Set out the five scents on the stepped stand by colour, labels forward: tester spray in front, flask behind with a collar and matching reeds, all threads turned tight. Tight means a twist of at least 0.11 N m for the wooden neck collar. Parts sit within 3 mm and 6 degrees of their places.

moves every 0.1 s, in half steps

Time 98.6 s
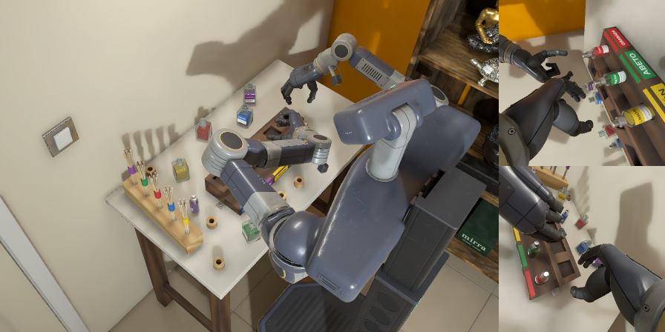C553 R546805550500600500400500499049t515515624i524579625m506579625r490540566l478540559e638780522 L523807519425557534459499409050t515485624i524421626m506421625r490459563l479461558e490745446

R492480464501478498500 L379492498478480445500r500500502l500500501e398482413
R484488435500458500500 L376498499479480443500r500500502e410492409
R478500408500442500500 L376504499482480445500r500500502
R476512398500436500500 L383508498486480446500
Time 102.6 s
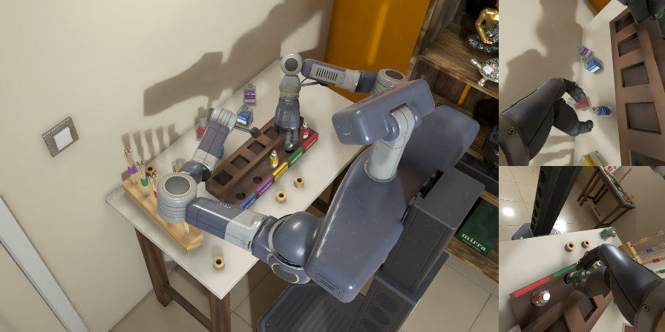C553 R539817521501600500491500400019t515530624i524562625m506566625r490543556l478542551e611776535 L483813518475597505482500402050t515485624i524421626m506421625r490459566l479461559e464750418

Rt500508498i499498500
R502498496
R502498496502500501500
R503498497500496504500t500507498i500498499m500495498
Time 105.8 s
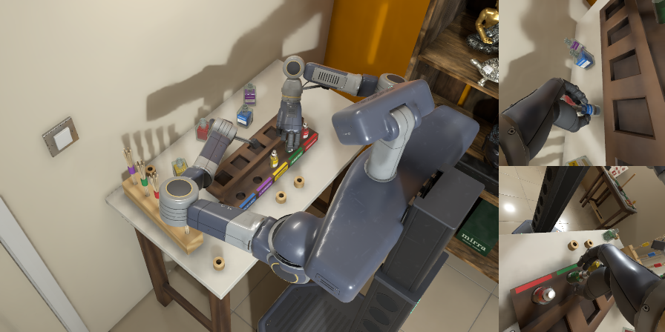C553 R540820521496600500496499400036t515521624i524572625m506573625r490540565l479539559e612779533 L483824518475597505481500402021t515472624i524437625m506435625r491459558l479460553e464756419

R502434494r500500501e497450516 L512418488t501492498i500504499m500503499
R502436496e497442516 L529404469500504500500r499499498l500499499
R502448496e495456511 L547406446500510500500t501491498i499505499l500499499
R500468496 L552428420500512500500t501490498i499506499m500504499r499499499
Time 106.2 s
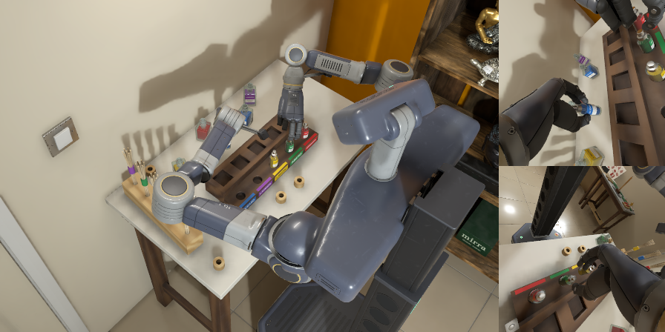C553 R540807521496600500496500400036t515521624i524572625m506573625r490540566l479539560e613769536 L490804510475597507476501403021t515471624i524436626m506435625r490458556l478459552e462744413

R499486497 L549458395500514500500t501489497i499506498m500505498r500499499l500499499
L538500379498516499500e476492414
L527538377498516499500t501491498e478508408
L519564389500514500500m500504499e483526417
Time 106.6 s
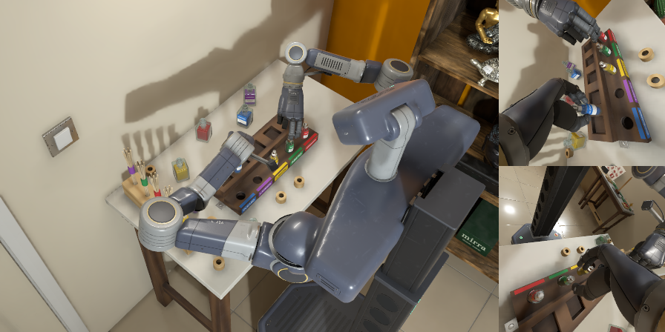C553 R540806520496600500496500400036t515521624i524572625m506573625r490540566l479539560e612768536 L498807485475596510465500406021t515472624i524437625m506436625r490457556l478458551e457740395

L516572411500510500500t501489498
L510556446498506499500t501489497
L507534475498504499500t501491498i499505499
L504516491t501493498i499504499m500503499
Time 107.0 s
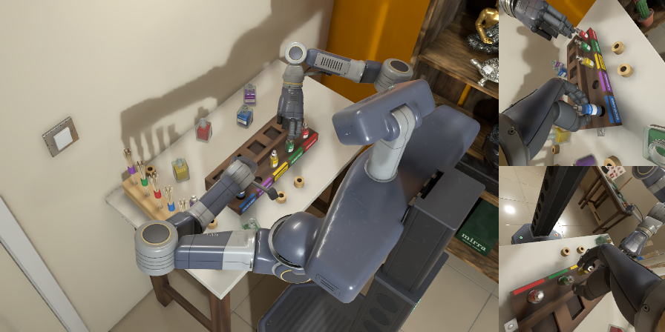C553 R540806520496600500496500400036t515521624i524572625m506573625r490540566l479539560e612768536 L500817475476597510461500408021t515471624i524436625m506435625r490457556l478458551e456748385

Lt501494499r500500501
Li499504499m500502499l501500501
Lt500494499r500500502l501501501
Li499503499l501501502
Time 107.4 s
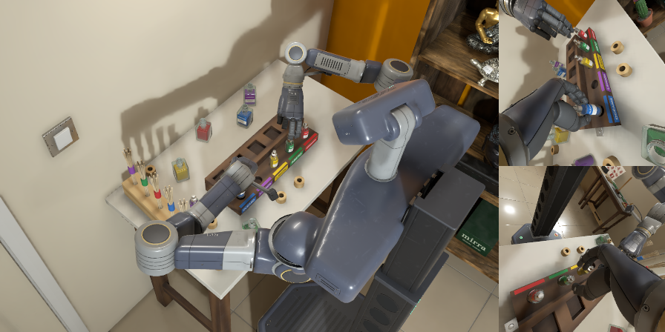C553 R540806520496600500496500400036t515521624i524572625m506573625r490540566l479539560e612768536 L500818475476597510461500408021t515472625i524436626m506435625r490458557l479459552e456748385

hold
L503500497499502502500
L503504497
L502510496
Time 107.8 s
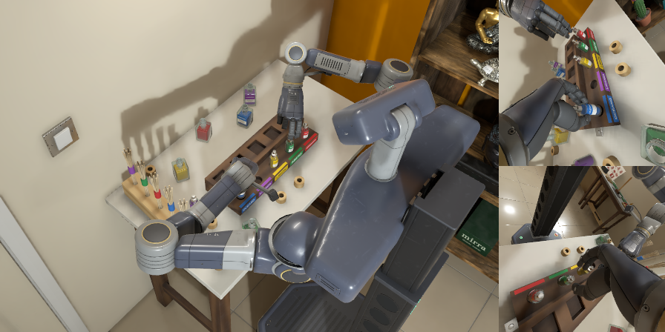C553 R540806521496600500496500400036t515521624i524572625m506573625r490540566l479539560e612768536 L500818474475596510460499408021t515472625i524436625m506435625r490458558l479459553e456748385

L501516498
L501518498
L501520498
L501518498
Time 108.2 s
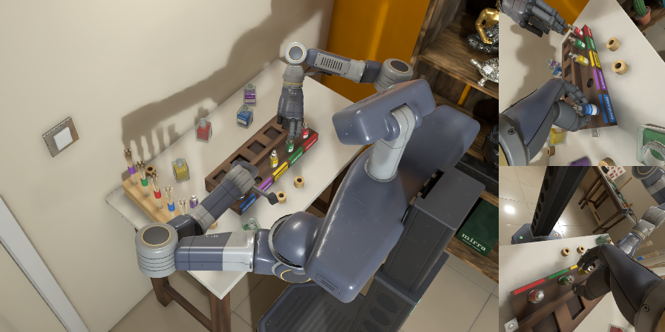C553 R540806521496600500496500400036t515521624i524572625m506573625r490540566l479539560e612768536 L500823474475596510460499408021t515472625i524436625m506435625r490458558l479459553e456752386

L501512498
L501506498
L502506496t502493498i500504499m500503499
Lt502492498r500500499l500500499
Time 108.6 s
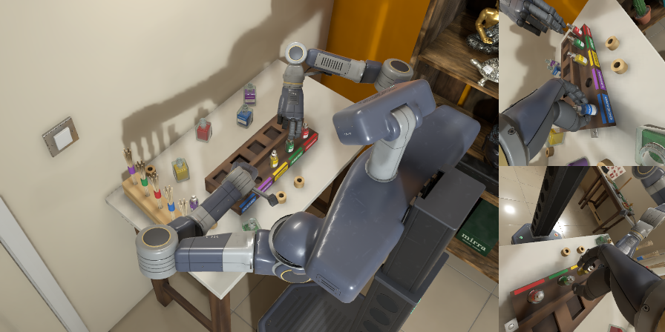C553 R540806520496600500496500400036t515521624i524572625m506573625r490540566l479539560e612768536 L500824474475596510460500408021t514472624i524437625m506435625r490458558l479459553e455754386

Lt502490497i500505499m500504499l500499499
Lt502489497i499505499m500505498r500500498
Rt500495500i500505500m500504500 Lt502492498i499504499m500504499
Rt500493500i500507500m500506500 Lt500497500i500501500m500501500r500500501
L501504498t500501500i500499500m500499500r500500501l500501501
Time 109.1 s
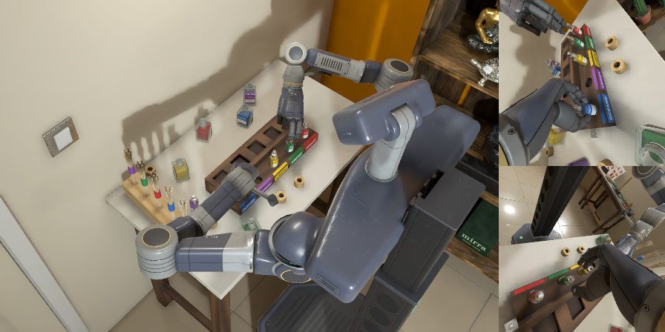C553 R540806520496600500496500400046t515517624i524578625m506577625r490540566l479539560e612768536 L500824475475596510460500408022t514472624i524437625m506435625r490458557l478458552e456754386

Lt500502500i500497500m500498500
R500496496 L499498497t500503500i500496500m500496500
R491488490500508500500 L501486498t500504500i500495500m500495500
R476480479500518500500 L502472496t500508500i500491500m500492500r500502503l500500502e499468497
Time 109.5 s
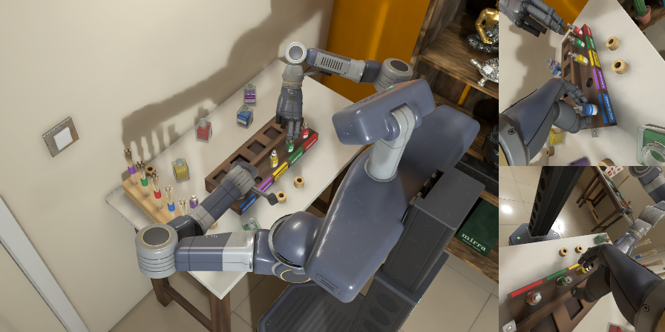C553 R538805519496600500492500400049t514515624i524579625m506579625r490540566l479539560e612768537 L500822474476596510460499408030t514476624i524432625m506430625r490458558l478459553e455753386

R455486463500534500500 L501450494t501506500r500503504
R432494449501550498500e479500504 L498434488501500498500r500503504l501502503
R417502439501560498500e476498505 L495438465499500497500r500501503l501502503
R410506431500566500500e465496505 L489448439498502495500l501501504
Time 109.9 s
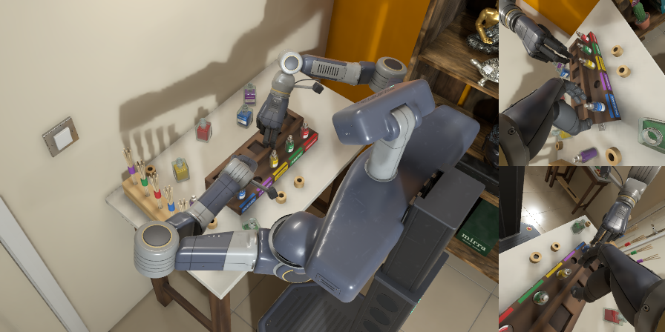C553 R522804508498600501454500411049t514515624i524579625m506579625r490540566l479539560e608767537 L499810469477597510460499408041t515481624i524425625m506425625r490461563l479461557e456742380

R405508427500568500500e458492506 L484468410497502492500r500500502e517494383
R404508429499568502500e445480507 L482484390497500492500r500500502l500500502e531522357
R408508430501568503500 L480490383495500491500
R411508434501568503500 L478492384495502491500r500499501l500500501
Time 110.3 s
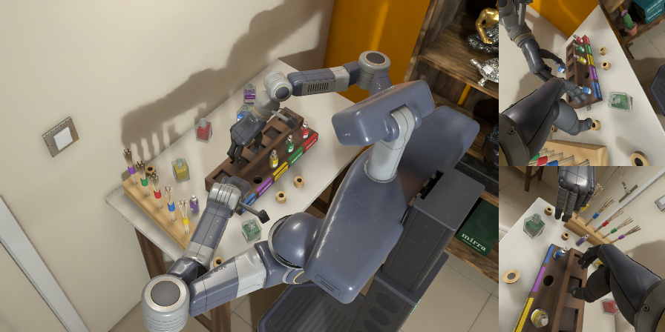C553 R502806493500600502416501446050t515515624i524579625m506579625r490540566l479539560e596762539 L495806445483598507459500409041t515481624i524425625m506425625r490461565l479461559e464742350

R411506434499566502500e396484488 L468494393495502491500r500499501
R411506434499566502500e382502476 L457494403496500489500
R408510435499568502500e369500459 L435494418494500489500
R406510434499568502500e365490444 L413492428493502491500r500500501
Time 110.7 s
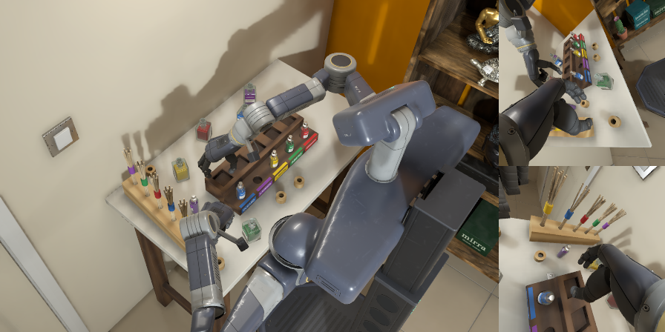C553 R482808478501600501400501494050t515515624i524579625m506579625r490540566l479539560e570760534 L483804425491599504459500409041t515481624i524425625m506425625r490460566l479461560e484749325

R411510438501566503500 L399492437495502491500
R420514444501560503500 L393494441496500489500e503520497
R442520458501544503500 L399496446493500491500e488508508
R467522475501528503500 L410502451494502493500e481504514
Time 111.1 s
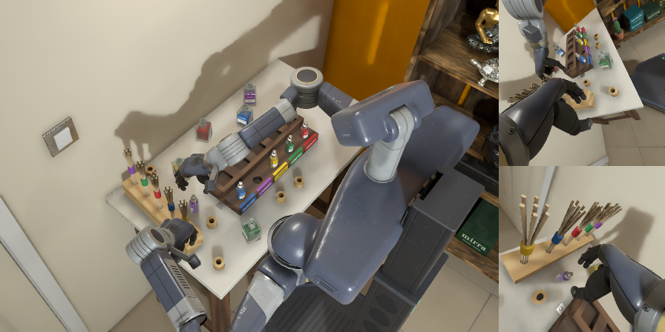C553 R466812467500600501405500532050t515515624i524579625m506579625r490540566l479539560e546759518 L460803412498600501458500409041t515481624i524425625m506425625r490460566l479461560e487753323

R487514490500514500500 L432508465495502496500e481504514
R499504497500504500500 L459516478497500497500
L483514488
hold
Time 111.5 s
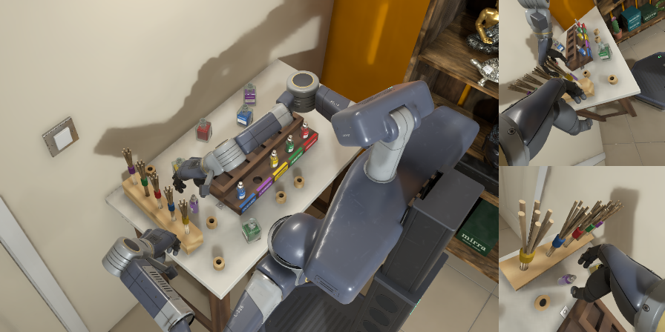C553 R464813466500600500407500536050t515515624i524579625m506579625r490540566l479539560e543761515 L452806407501600500458501409041t515481624i524425625m506425625r490460566l479461560e485755325

hold
L502498501
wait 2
L504498502
R504500502 L505498504
hold
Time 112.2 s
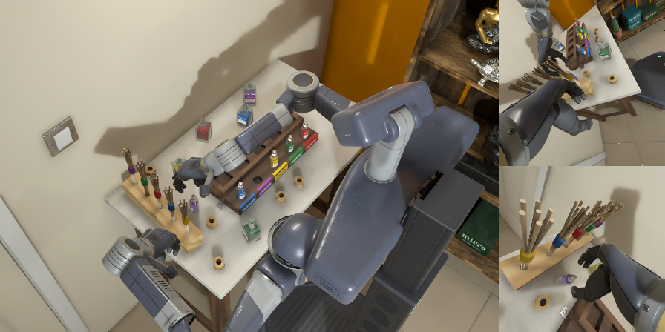C553 R465813466500600501407500536050t515515624i524579625m506579625r490540566l479539560e544761515 L452806408501600500458500409041t515481624i524425625m506425625r490460566l479461560e484755325

hold
R502498501
hold
R504500502t500508500i500494500m500493500
R504508500t500513500i500488500m500488500
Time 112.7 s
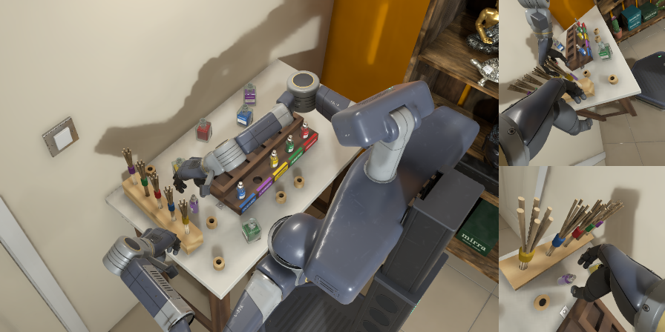C553 R465814466500600501407500536043t515518624i524576625m506575625r490540566l479539560e544761515 L452806408501600500458500409041t515481624i524425625m506425625r490460566l479461560e484755325

R504518500499500502500t500512500i500488500m500488500
R503532499m500496500
R503544499t501504499i499499500m500498499r500500499l500500499
R503548499t500499500i500499500m500498500r500500501l500501500e502522496
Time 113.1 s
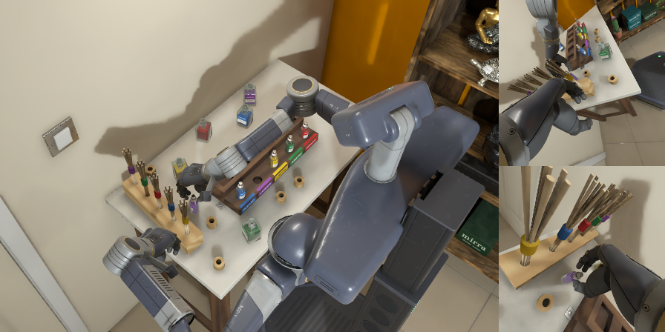C553 R465822466500600500407500535024t515529624i523567625m506567625r490540565l478539559e544765515 L452806408501600500458500409041t515481624i524425625m506425625r490460566l479461560e484755325

R502542501t500499500m500499500r500500501e500516496
R504528502t500504500i500497500m500498500r500500499l501500500
R504516500t501508498i499496499m500497499r500500497l501500497
Rt501509498i499496499m500496499
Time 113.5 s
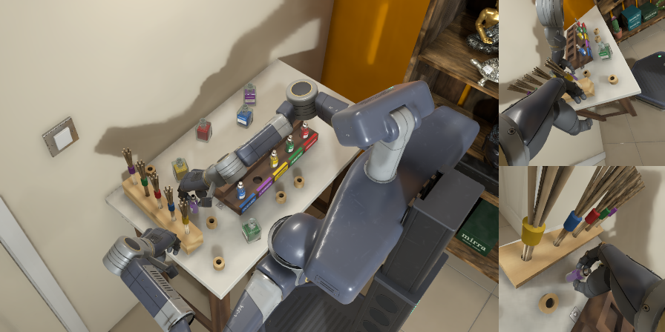C553 R465828466499600500407499535021t515529624i523565625m506565625r490540564l479539558e544768514 L452806408501600500458500409041t515481624i524425625m506425625r490460566l479461560e484755325

Rt501509498i499495499m500496499r500500497
Rt501510498i500494499m500495499r500500497l500500498
Rl500500498
R502500501r500500497l500501498
hold
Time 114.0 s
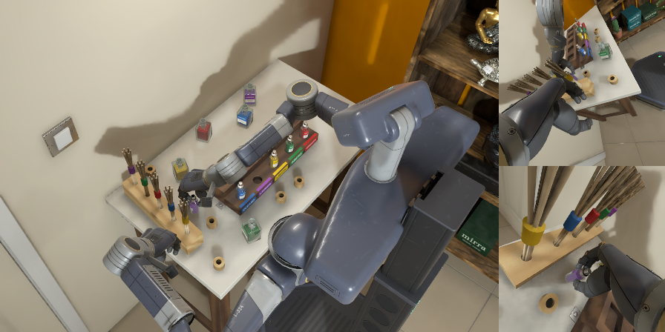C553 R465828466499600500407499536020t515529624i524565625m506564625r490540561l479540555e544768514 L452806408501600500458500409041t515481624i524425625m506425625r490460566l479461560e484755325

R502498501r500501497l500501498
R502494501
R504486500
R508474497500496500500m500496498r500501498l500501498
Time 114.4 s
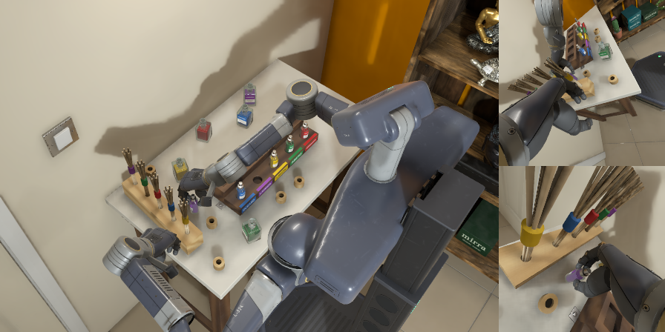C553 R465827466500600500407500536020t515529624i524565625m506564625r490541558l479541553e544768514 L452806408501600500458500409041t515481624i524425625m506425625r490460566l479461560e484755325

R516466494500490500500
R529462488500478500500
R544460479500466500500r499501499e526474531
R559460473500454500500
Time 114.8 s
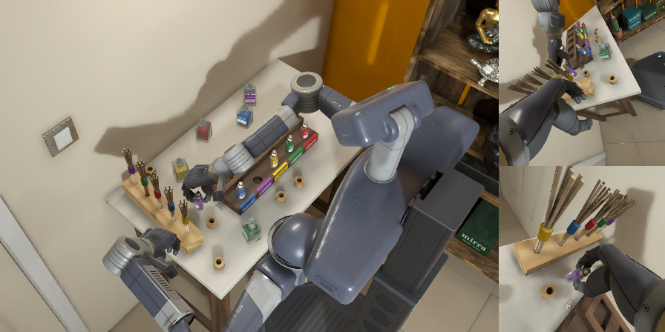C553 R471819463500600500402499520020t515529624i524565625m506564625r490542556l478542551e548763519 L452806408501600500458500409041t515481624i524425625m506425625r490460566l479461560e484755325

R571462467500446500500
R574464464498442499500
R577464463498440499500e543480531
R577464463500440500500
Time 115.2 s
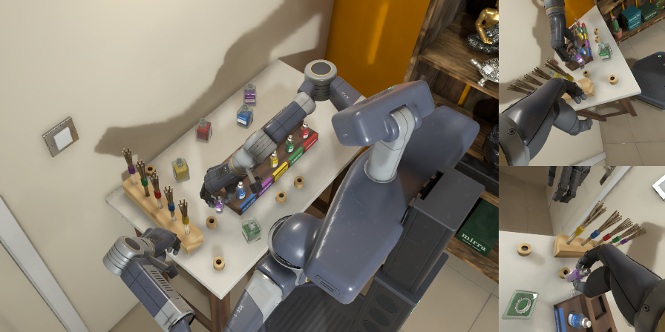C553 R487811456499600500403499476020t515529624i524565625m506564625r490542556l478542551e558759527 L452806408501600500458500409041t515481624i524425625m506425625r490460566l479461560e484755325

R575466467500440500500
R570470478499438497500
R561476494499438497500
R549488517500440500500
